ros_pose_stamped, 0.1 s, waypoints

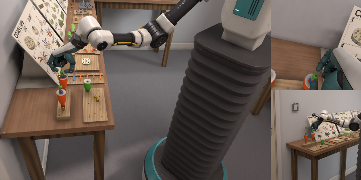R 566 -457 139, 21 15 -96, 57 -82 0, 12, tips 17 28 106, 18 66 107, 6 44 72, -10 40 64, -22 40 57. Base. Camera 949 247 691, -61 -49 -62, -69 72 10
pose: {position: {x: 0.5663, y: -0.4573, z: 0.1390}, orientation: {x: -0.945, y: -0.298, z: -0.127, w: 0.042}}
gripper: {position: 0.0121}
thumb: {thumb_x: 0.0174, thumb_y: 0.0278, thumb_z: 0.1061}
index: {index_x: 0.0176, index_y: 0.0661, index_z: 0.1075}
middle: {middle_x: 0.0062, middle_y: 0.0437, middle_z: 0.0725}
ring: {ring_x: -0.0103, ring_y: 0.0396, ring_z: 0.0636}
little: {little_x: -0.0220, little_y: 0.0404, little_z: 0.0573}
base: {forward: 0.0000, left: 0.0000, turn_left: 0.000}

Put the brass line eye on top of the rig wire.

pose: {position: {x: 0.5235, y: -0.4418, z: 0.1445}, orientation: {x: -0.943, y: -0.305, z: -0.126, w: 0.041}}
gripper: {position: 0.0129}
thumb: {thumb_x: 0.0173, thumb_y: 0.0281, thumb_z: 0.1059}
index: {index_x: 0.0176, index_y: 0.0666, index_z: 0.1068}
middle: {middle_x: 0.0062, middle_y: 0.0435, middle_z: 0.0737}
ring: {ring_x: -0.0103, ring_y: 0.0396, ring_z: 0.0655}
little: {little_x: -0.0218, little_y: 0.0404, little_z: 0.0577}
base: {forward: 0.0005, left: 0.0004, turn_left: 0.000}
